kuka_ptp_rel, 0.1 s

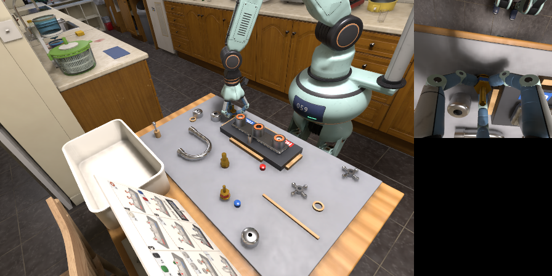R joints 28 31 123 6 21 -102, 350 -194 886, 0 0 -100, 37 93 0, 23, tips 0 -20 133, 17 10 133, -17 10 133. Torso joints 314. Base. Camera 896 406 1472, -41 -63 -66, -77 62 -12

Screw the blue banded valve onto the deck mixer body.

GRIP(6.3)
SET_thumb({thumb_x 0.0, thumb_y 4.7, thumb_z -2.8})
SET_index({index_x -6.7, index_y -3.1, index_z -3.7})
SET_middle({middle_x 7.4, middle_y -4.7, middle_z -3.8})
